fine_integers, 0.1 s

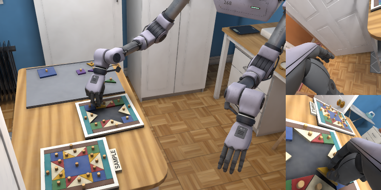R 532 -469 48, 0 1 -100, 98 20 1, 5, tips 15 37 125, 21 56 126, 5 58 125, -11 40 62, -27 38 55. L 594 186 104, 0 0 -100, -100 0 0, 96, tips 15 12 123, 26 -105 124, 5 -106 125, -16 -106 122, -40 -102 103. Base. Camera 1418 331 894, -70 -44 -56, -54 84 1
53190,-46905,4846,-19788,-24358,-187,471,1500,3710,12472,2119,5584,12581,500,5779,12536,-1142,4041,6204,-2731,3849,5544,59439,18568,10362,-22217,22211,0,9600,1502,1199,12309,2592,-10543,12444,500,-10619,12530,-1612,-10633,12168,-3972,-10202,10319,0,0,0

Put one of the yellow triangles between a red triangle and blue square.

53091,-46920,4846,-19789,-24365,-179,0,1508,4117,12287,2120,5211,12408,500,5580,12490,-1136,4044,6195,-2707,3856,5536,59436,18582,10365,-22218,22212,1,9600,1499,1198,12308,2592,-10543,12444,500,-10619,12530,-1612,-10633,12168,-3972,-10202,10319,-1,-8,0
